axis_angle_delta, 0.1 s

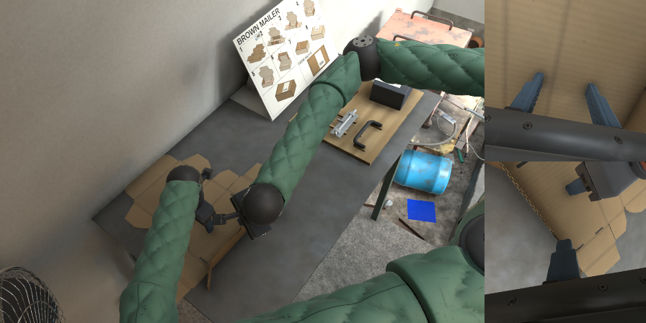R 562 351 104, 42 -4 -91, 88 -20 42, 0. L 683 408 15, 2 -8 -100, -99 -12 -1, 61. Camera 126 672 1041, 49 -38 -79, -67 -74 -6

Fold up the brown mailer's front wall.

right position: 1.2 -3.8 0.8; rotation: 0.11 0.16 -0.98 9.7
left position: -0.1 0.0 -0.9; rotation: -0.20 -0.96 0.19 0.6; gripper: 6.2
